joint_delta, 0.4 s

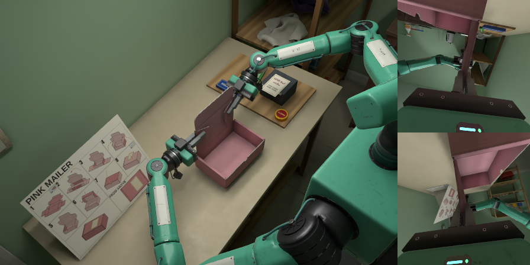R joints 80 46 -95 95 -41 43 -74, 601 -81 194, -4 86 -50, -100 -4 0, 8. L joints 39 38 -48 90 139 -53 95, 598 70 198, 1 -100 -1, 100 1 0, 7. Torso joints 671. Base. Camera 11 596 1253, 45 -40 -80, -72 -69 -6

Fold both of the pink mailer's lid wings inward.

R488469522372536572442492 L558411487364483471486493 B500500500
